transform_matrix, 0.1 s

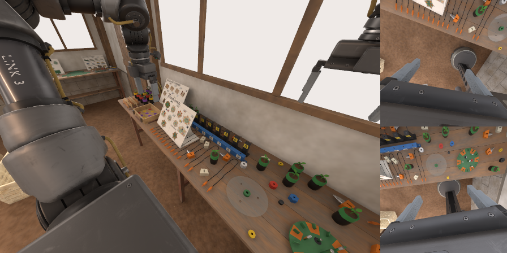R 527 8 1412, 0 0 -100, 0 -100 0, 110. L 346 532 1339, 0 0 -100, 0 -100 0, 110. Base. Head 44 37. Camera 113 63 1545, 57 56 -60, 70 -72 0
right matrix: 1.000 0.000 0.000 0.527 0.000 -1.000 -0.002 0.008 0.000 0.002 -1.000 1.412; gripper: 0.110
left matrix: 1.000 0.000 0.000 0.346 0.000 -1.000 -0.002 0.532 0.000 0.002 -1.000 1.339; gripper: 0.110
base: 0.000 0.000 0.000
head: 0.772 0.642

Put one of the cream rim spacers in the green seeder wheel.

right matrix: 1.000 0.000 0.000 0.527 0.000 -1.000 0.000 0.006 0.000 0.000 -1.000 1.412
left matrix: 1.000 0.000 0.000 0.346 0.000 -1.000 0.000 0.530 0.000 0.000 -1.000 1.340
base: 0.056 -0.002 -0.062
